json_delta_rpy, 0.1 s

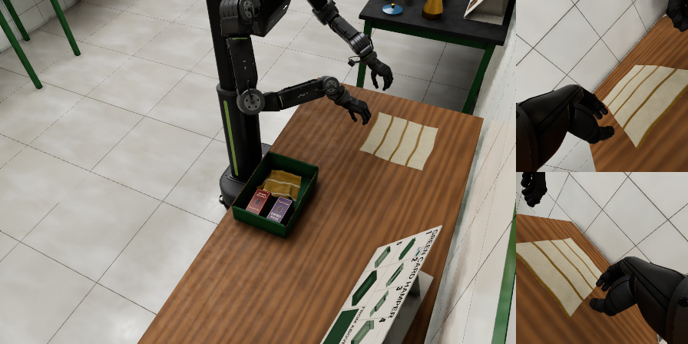R 523 -118 948, 20 4 -98, 96 19 21, 21, tips 13 22 104, 17 57 105, 3 57 105, -10 57 102, -23 58 92. L 535 107 946, 20 -5 -98, -95 21 -21, 21, tips 13 -22 104, 17 -56 105, 3 -57 105, -10 -57 102, -23 -59 92. Base. Camera 817 -1359 2075, -35 56 -75, 88 47 -7

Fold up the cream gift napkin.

{"right": {"position": {"x": 0.0, "y": 0.0, "z": -11.4}}, "left": {"position": {"x": 0.0, "y": 0.1, "z": -11.3}}}
